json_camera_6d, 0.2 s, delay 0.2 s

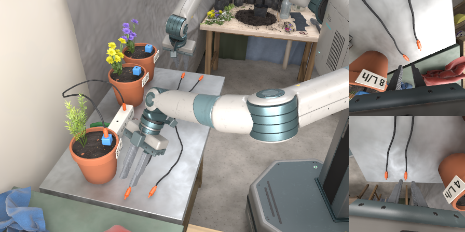R 33 -223 1553, 9 44 90, -93 -27 23, 30. L -135 186 1055, -38 88 28, 74 47 -48, 30. Base. Camera 879, -1 -77 -63
{"right": {"position": [0.033, -0.223, 1.553], "rotation": [-0.343, 0.859, -0.381, -0.935, -0.271, 0.230], "gripper": 0.030}, "left": {"position": [-0.135, 0.186, 1.055], "rotation": [0.555, -0.026, 0.832, 0.741, 0.469, -0.480], "gripper": 0.030}, "base": [0.000, 0.000, 0.000]}

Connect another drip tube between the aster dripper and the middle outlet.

{"right": {"position": [0.035, -0.213, 1.569], "rotation": [-0.240, 0.914, -0.327, -0.960, -0.173, 0.219], "gripper": 0.030}, "left": {"position": [-0.142, 0.197, 1.070], "rotation": [0.578, 0.106, 0.809, 0.700, 0.446, -0.558], "gripper": 0.030}, "base": [0.000, 0.000, 0.000]}
